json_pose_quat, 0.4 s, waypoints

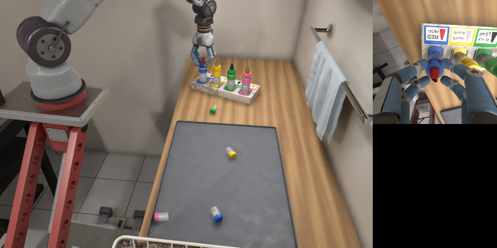R 679 -412 134, 1 1 -100, -25 -97 -1, 21, tips 18 -19 147, 18 18 147, -18 18 146, -18 -18 146. Base. Camera -582 -596 739, 78 17 -60, 20 -98 -1
{"arm": {"position": [0.679, -0.412, 0.134], "rotation": [0.003, -0.992, 0.124, -0.002], "gripper": 0.021, "thumb": [0.018, -0.019, 0.147], "index": [0.018, 0.018, 0.147], "middle": [-0.018, 0.018, 0.146], "ring": [-0.018, -0.018, 0.146]}, "base": [0.000, 0.000, 0.000]}

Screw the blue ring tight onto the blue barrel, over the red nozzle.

{"arm": {"position": [0.678, -0.412, 0.133], "gripper": 0.023, "thumb": [0.018, -0.020, 0.146], "index": [0.018, 0.019, 0.146], "middle": [-0.018, 0.012, 0.147], "ring": [-0.018, -0.010, 0.147]}, "base": [-0.001, 0.000, 0.000]}
